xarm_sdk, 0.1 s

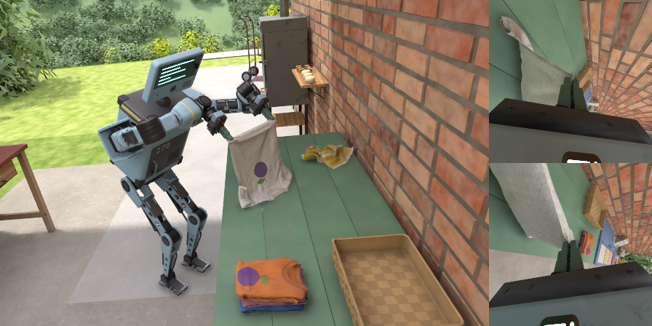R 550 -31 1100, 78 -15 -61, 60 -11 80, 3. L 596 253 1102, 78 -14 -61, 60 -10 79, 3. Base. Camera 1494 -1178 1717, -54 71 -45, 82 57 -9
right.set_servo_cartesian([549.6, -30.9, 1099.9, 127.3, -0.1, 79.4])
right.set_gripper_position(25)
left.set_servo_cartesian([596.1, 252.6, 1102.0, 127.7, 0.3, 80.4])
left.set_gripper_position(25)
base.move(0.0, 0.0, 0.0)

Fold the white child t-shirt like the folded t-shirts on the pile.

right.set_servo_cartesian([545.3, -32.8, 1134.5, 125.2, 0.0, 79.4])
right.set_gripper_position(0)
left.set_servo_cartesian([592.8, 250.5, 1136.6, 125.2, -0.1, 80.9])
left.set_gripper_position(0)
base.move(0.0, -0.1, 0.0)
